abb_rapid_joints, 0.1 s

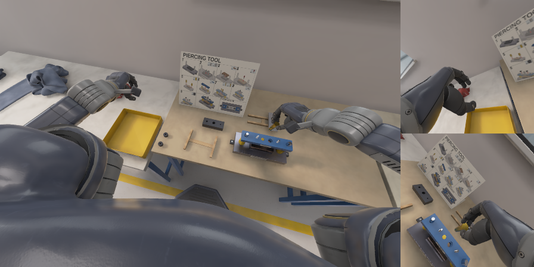R joints 74 94 -101 122 60 -42 41, 446 -212 243, 10 2 -99, 93 36 10, 13, tips 15 30 124, 25 57 126, 7 59 125, -10 42 56, -22 41 51. L joints 103 76 -95 126 33 -54 55, 437 397 274, 33 11 -94, -89 -30 -34, 43, tips 15 -18 124, 24 -75 126, 6 -75 126, -10 -40 66, -21 -39 59. Torso joints 711. Base. Head 14 62. Camera 94 15 693, 45 12 -88, 24 -97 0
T_ROB_R: MoveAbsJ [74.4,94.1,-101.0,122.5,59.6,-42.5,41.2], vmax, fine, tool0;
T_ROB_R: g_MoveTo 13.2;
T_ROB_R: Set_thumb [14.7,30.0,124.3];
T_ROB_R: Set_index [24.6,57.4,125.8];
T_ROB_R: Set_middle [6.5,59.1,125.4];
T_ROB_R: Set_ring [-10.3,41.8,56.3];
T_ROB_R: Set_little [-21.6,41.2,51.3];
T_ROB_L: MoveAbsJ [102.9,76.5,-94.7,126.0,32.7,-54.2,55.2], vmax, fine, tool0;
T_ROB_L: g_MoveTo 42.7;
T_ROB_L: Set_thumb [14.8,-17.7,124.3];
T_ROB_L: Set_index [23.8,-75.5,125.5];
T_ROB_L: Set_middle [6.1,-75.4,125.6];
T_ROB_L: Set_ring [-9.9,-39.9,65.7];
T_ROB_L: Set_little [-21.4,-38.9,59.3];
Set_torso [711.0];
Set_base [0.0,0.0,0.0];
Set_head [14.2,62.0];

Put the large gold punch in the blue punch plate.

T_ROB_R: MoveAbsJ [77.2,97.4,-102.8,118.9,72.1,-40.2,30.0], vmax, fine, tool0;
T_ROB_R: g_MoveTo 0.0;
T_ROB_R: Set_thumb [16.5,41.9,121.3];
T_ROB_R: Set_index [22.2,50.9,124.0];
T_ROB_R: Set_middle [6.3,54.2,123.4];
T_ROB_R: Set_ring [-10.6,42.1,56.0];
T_ROB_R: Set_little [-21.1,41.2,51.2];
T_ROB_L: MoveAbsJ [102.7,76.5,-94.6,125.9,32.6,-54.4,55.2], vmax, fine, tool0;
T_ROB_L: g_MoveTo 42.9;
T_ROB_L: Set_thumb [14.3,-17.0,124.3];
T_ROB_L: Set_ring [-9.9,-40.3,65.5];
T_ROB_L: Set_little [-20.9,-39.0,59.1];
Set_base [-0.1,0.0,0.0];
Set_head [14.2,61.9];
